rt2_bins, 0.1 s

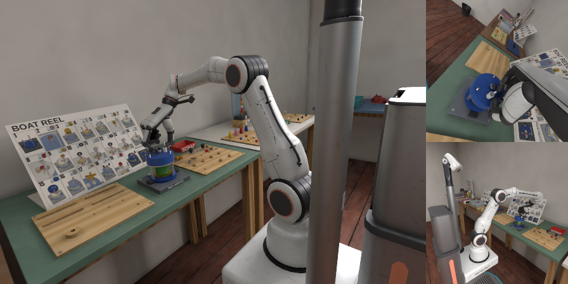R 631 23 117, 1 0 -100, 14 99 1, 9, tips 26 45 155, 25 89 156, 9 62 105, -14 57 94, -30 55 84. Base. Camera -160 533 426, 66 -69 -30, -74 -67 -8

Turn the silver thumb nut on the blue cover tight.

0 132 126 128 128 128 128 236 127 127 128 128 128 128 128 128 128 128 128 128 128 128 128 128 128 128
